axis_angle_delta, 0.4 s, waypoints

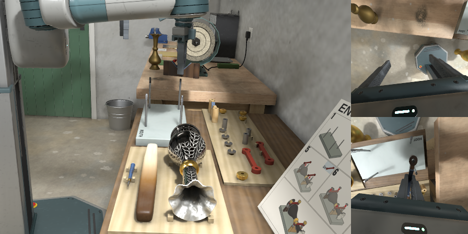R 545 -106 993, 1 0 -100, 54 84 1, 10. L 380 331 1078, 0 0 -100, 0 -100 0, 128. Base. Camera 180 -1302 1237, 27 91 -33, 96 -26 5

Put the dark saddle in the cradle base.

right position: -5.2 4.1 -0.5; rotation: 0.00 0.02 1.00 18.0; gripper: 0.7
left position: 0.0 0.1 0.0
base: 0.0 0.0 0.0
